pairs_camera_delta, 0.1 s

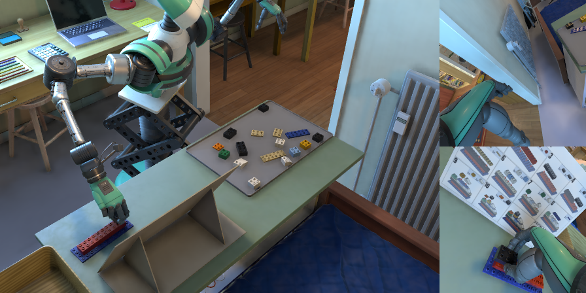R -314 211 1388, -1 76 65, 68 48 -55, 25, tips 14 25 124, 24 65 126, 6 66 125, -10 43 56, -22 42 51. L 234 -539 2065, -1 77 64, -92 -25 29, 96, tips 15 12 123, 21 -106 124, 4 -106 125, -13 -107 122, -28 -104 102. Base. Camera 1115, 1 -77 -64

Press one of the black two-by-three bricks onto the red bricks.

R: position x=+1 y=+1 z=+1 rotation rx=-0.1 ry=-0.1 rz=+0.1 grip=-15 thumb thumb_x=+4 thumb_y=+34 thumb_z=-13 index index_x=-4 index_y=-21 index_z=-8 middle middle_x=+0 middle_y=-15 middle_z=-7 ring ring_x=+0 ring_y=+0 ring_z=+0 little little_x=+0 little_y=+0 little_z=+0 | L: position x=+0 y=+0 z=+0 | base forward=+0 left=+0 turn_left=+0.0
